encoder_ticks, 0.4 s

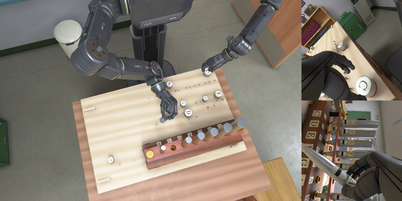R joints 114 22 -142 128 2 -75 82, 525 -87 205, 73 -33 -59, 58 77 28, 17, tips 12 23 104, 20 52 106, 5 53 105, -8 35 48, -18 34 44. L joints 75 82 -108 129 99 -40 -58, 305 221 80, 0 0 -100, 0 100 0, 56, tips 13 -5 104, 20 -73 106, 5 -73 105, -8 -34 55, -18 -33 49. Torso joints 873. Base. Camera 753 -219 1133, -32 8 -94, 27 96 -1
3341,2300,427,3508,2072,1191,2986,17,12,23,104,20,52,106,5,53,105,-8,35,48,-18,34,44,2898,2980,816,3521,3176,1589,1390,56,13,-5,104,20,-73,106,5,-73,105,-8,-34,55,-18,-33,49,873,0,0,2048

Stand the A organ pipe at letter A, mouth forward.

3310,2404,447,3440,1848,1319,2809,3,15,41,99,19,42,102,4,45,102,-8,35,48,-18,34,44,2897,2979,815,3519,3175,1591,1389,56,13,-5,104,20,-73,106,5,-73,105,-8,-34,55,-18,-33,49,874,0,0,2048
